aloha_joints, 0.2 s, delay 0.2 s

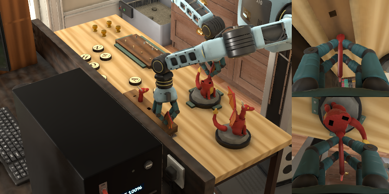R joints 96 16 -108 122 -84 79 -17, 261 -29 886, -14 -14 -98, 52 -85 5, 2, tips 19 -8 129, 19 10 129, -19 7 130, -19 -6 130. L joints 96 12 -126 74 -81 68 -126, 525 120 819, 2 21 -98, -100 8 0, 4, tips 18 10 130, 19 -10 131, -19 -7 131, -19 7 131. Torso joints 688. Base. Camera 1100 1446 1931, -29 -77 -57, -94 35 -1
[1.674, 0.216, -2.207, 1.285, -1.413, 1.187, -2.201, 0.03, 0.018, 0.010, 0.130, 0.019, -0.010, 0.131, -0.019, -0.007, 0.131, -0.019, 0.007, 0.131, 1.674, 0.279, -1.891, 2.133, -1.470, 1.370, -0.304, 0.02, 0.019, -0.008, 0.129, 0.019, 0.010, 0.129, -0.019, 0.007, 0.130, -0.019, -0.006, 0.130, 0.688, 0.000, 0.000, 0.000]

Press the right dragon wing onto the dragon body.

[1.674, 0.216, -2.205, 1.281, -1.410, 1.189, -2.206, 0.00, 0.018, -0.018, 0.112, 0.019, 0.031, 0.097, -0.019, 0.033, 0.097, -0.019, -0.033, 0.096, 1.653, 0.274, -1.917, 2.120, -1.500, 1.352, -0.309, 0.00, 0.019, 0.022, 0.107, 0.019, -0.034, 0.087, -0.019, -0.037, 0.084, -0.019, 0.037, 0.085, 0.688, 0.000, 0.000, 0.000]
